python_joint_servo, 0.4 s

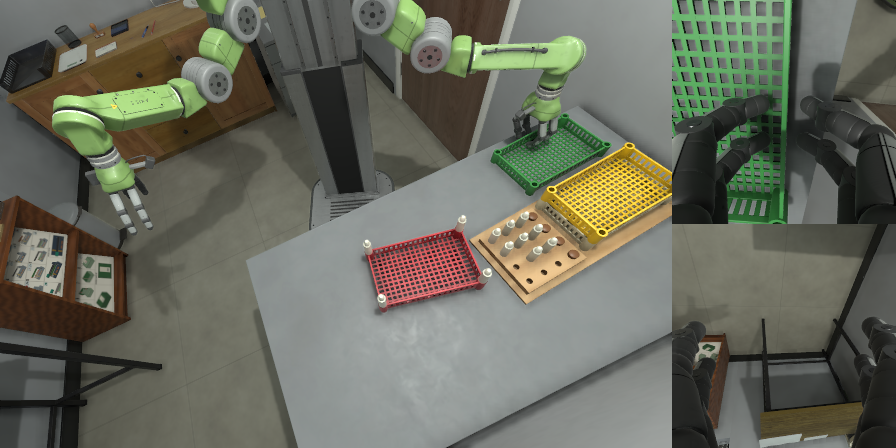R joints 34 -18 70 65 136 126 72, 469 -453 233, 25 -16 -96, 85 51 13, 126, tips 18 -74 147, 18 74 147, -18 74 147, -18 -74 147. L joints 79 -2 40 51 36 -106 -18, 177 627 26, 5 2 -100, -88 -47 -5, 25, tips 18 21 146, 18 -20 146, -18 -20 146, -18 20 146. Torso joints 810. Base. Camera 882 189 807, -49 -17 -86, -2 98 -18
right.servo_j([0.587, -0.311, 1.229, 1.138, 2.375, 2.191, 1.257])
right.gripper.move(0.126)
right.move_thumb(0.018, -0.074, 0.147)
right.move_index(0.018, 0.074, 0.147)
right.move_middle(-0.018, 0.074, 0.147)
right.move_ring(-0.018, -0.074, 0.147)
left.servo_j([1.376, -0.030, 0.698, 0.888, 0.632, -1.847, -0.306])
left.gripper.move(0.025)
left.move_thumb(0.018, 0.021, 0.146)
left.move_index(0.018, -0.020, 0.146)
left.move_middle(-0.018, -0.020, 0.146)
left.move_ring(-0.018, 0.020, 0.146)
torso.move(0.810)
base.move(0.000, 0.000, 0.000)

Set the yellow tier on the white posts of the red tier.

left.servo_j([1.372, -0.049, 0.743, 0.903, 0.658, -1.902, -0.273])
left.gripper.move(0.026)
left.move_index(0.018, -0.021, 0.147)
left.move_middle(-0.018, -0.021, 0.147)
left.move_ring(-0.018, 0.022, 0.146)
